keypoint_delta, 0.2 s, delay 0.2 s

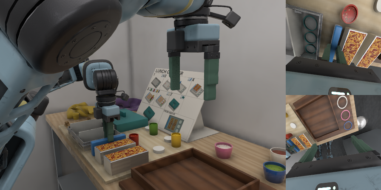R 93 85 465, 0 100 0, 39 0 -92, 110. L -133 312 793, 0 100 0, 52 0 -85, 19. Base. Camera 380, -1 20 98, 100 3 0

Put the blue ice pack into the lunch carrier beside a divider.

L498442504497501504502501496 B500500500
